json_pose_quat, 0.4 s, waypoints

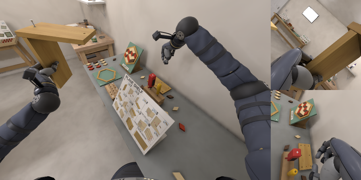R 630 -163 373, 0 0 -100, 100 4 0, 6, tips 17 31 106, 18 62 107, 6 44 74, -10 40 66, -21 39 59. L 531 385 429, 99 -11 0, -11 -98 -17, 9, tips 16 -33 124, 20 -57 125, 5 -57 125, -11 -56 119, -27 -54 108. Base. Head 0 47. Camera 131 2 672, 68 0 -73, 0 -100 0
{"right": {"position": [0.630, -0.163, 0.373], "rotation": [0.002, 0.693, 0.721, -0.001], "gripper": 0.006, "thumb": [0.017, 0.031, 0.106], "index": [0.018, 0.062, 0.107], "middle": [0.006, 0.044, 0.074], "ring": [-0.010, 0.040, 0.066], "little": [-0.021, 0.039, 0.059]}, "left": {"position": [0.531, 0.385, 0.429], "rotation": [0.022, -0.701, 0.098, -0.706], "gripper": 0.009, "thumb": [0.016, -0.033, 0.124], "index": [0.020, -0.057, 0.125], "middle": [0.005, -0.057, 0.125], "ring": [-0.011, -0.056, 0.119], "little": [-0.027, -0.054, 0.108]}, "base": [0.000, 0.000, 0.000], "head": [0.000, 0.821]}

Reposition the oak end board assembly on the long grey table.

{"right": {"position": [0.628, -0.166, 0.373], "rotation": [-0.003, 0.693, 0.721, 0.000], "gripper": 0.007, "thumb": [0.018, 0.032, 0.106], "middle": [0.006, 0.044, 0.073], "ring": [-0.010, 0.040, 0.065], "little": [-0.021, 0.040, 0.059]}, "left": {"position": [0.531, 0.383, 0.431], "rotation": [0.020, -0.701, 0.095, -0.707], "gripper": 0.000, "thumb": [0.027, -0.087, 0.085], "index": [0.020, -0.032, 0.112], "middle": [0.005, -0.044, 0.118], "ring": [-0.011, -0.052, 0.117], "little": [-0.025, -0.050, 0.106]}, "base": [0.000, 0.000, 0.040]}
